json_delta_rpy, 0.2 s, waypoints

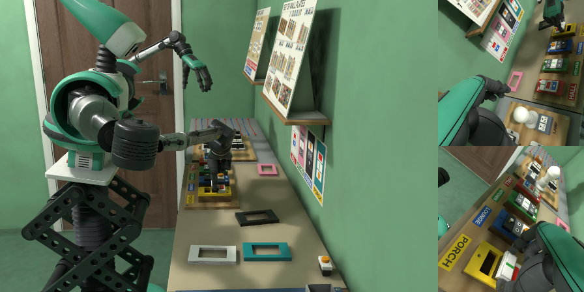R 393 -89 70, -1 2 -100, -1 100 2, 25, tips 14 19 125, 15 73 125, 7 46 63, -10 43 56, -22 42 51. L 320 369 302, 2 0 -100, -71 70 -1, 96, tips 15 12 123, 21 -106 124, 4 -106 125, -13 -107 122, -28 -104 102. Base. Camera 369 -1270 546, 3 96 -29, 100 -3 0

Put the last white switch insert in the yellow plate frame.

{"right": {"position": {"x": 0.0, "y": 0.0, "z": -10.0}, "grip": 0.11, "thumb": {"thumb_x": 0.6, "thumb_y": 11.8, "thumb_z": -2.5}, "index": {"index_x": 1.3, "index_y": -11.7, "index_z": -2.1}, "middle": {"middle_x": 0.0, "middle_y": 0.1, "middle_z": 0.0}, "ring": {"ring_x": -0.2, "ring_y": -0.5, "ring_z": 0.5}, "little": {"little_x": 0.5, "little_y": -0.5, "little_z": 0.3}}, "left": {"position": {"x": -0.9, "y": 0.6, "z": 0.5}, "rotation": {"roll": 0.4, "pitch": 0.1, "yaw": 0.7}}, "base": {"forward": 0.1, "left": -0.3, "turn_left": 0.0}}
